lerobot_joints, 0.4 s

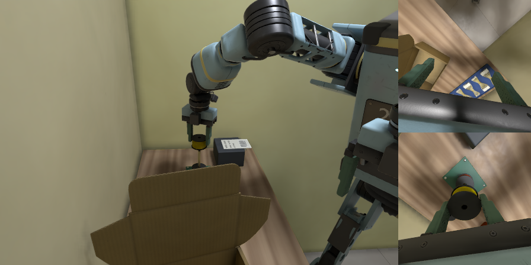R joints 124 -1 123 108 -102 -53 -129, 341 -527 166, 0 -1 -100, -52 86 -1, 55. L joints 109 21 -81 100 97 -101 80, 429 51 336, 0 1 -100, 0 100 1, 110. Torso joints 491. Camera 813 119 602, -53 -72 -45, -81 59 1
{"right_j1.pos": 124.0, "right_j2.pos": -0.6, "right_j3.pos": 123.3, "right_j4.pos": 108.2, "right_j5.pos": -101.9, "right_j6.pos": -53.1, "right_j7.pos": -128.6, "right_grip.pos": 50, "left_j1.pos": 109.2, "left_j2.pos": 20.6, "left_j3.pos": -80.8, "left_j4.pos": 99.5, "left_j5.pos": 96.7, "left_j6.pos": -100.5, "left_j7.pos": 79.9, "left_grip.pos": 100, "t1.pos": 491.0}

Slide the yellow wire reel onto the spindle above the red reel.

{"right_j1.pos": 118.7, "right_j2.pos": 1.8, "right_j3.pos": 127.3, "right_j4.pos": 105.4, "right_j5.pos": -96.7, "right_j6.pos": -50.0, "right_j7.pos": -131.2, "right_grip.pos": 41, "left_j1.pos": 109.2, "left_j2.pos": 20.6, "left_j3.pos": -80.8, "left_j4.pos": 99.5, "left_j5.pos": 96.7, "left_j6.pos": -100.5, "left_j7.pos": 79.9, "left_grip.pos": 100, "t1.pos": 491.0}
